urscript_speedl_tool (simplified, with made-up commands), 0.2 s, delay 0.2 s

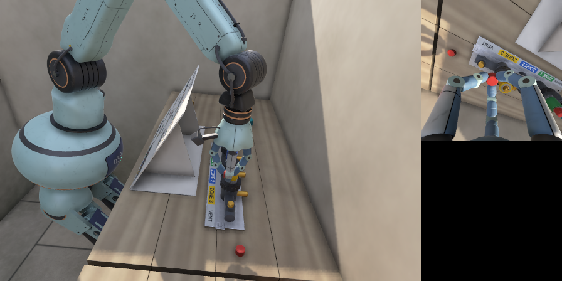R 76 388 475, 1 100 -1, 10 0 100, 17, tips 0 -16 146, 15 9 146, -14 8 145. Base. Camera 521, 4 53 85, 100 -8 0

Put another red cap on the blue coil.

speedl(in_tool([-0.012, 0.179, -0.014, 0.00, 0.00, 0.00]), a=5)
rq_move(251)
set_thumb([0.000, -0.007, 0.004])
set_index([0.010, 0.006, 0.008])
set_middle([-0.013, 0.008, 0.011])
set_base([0.000, 0.000, 0.00])
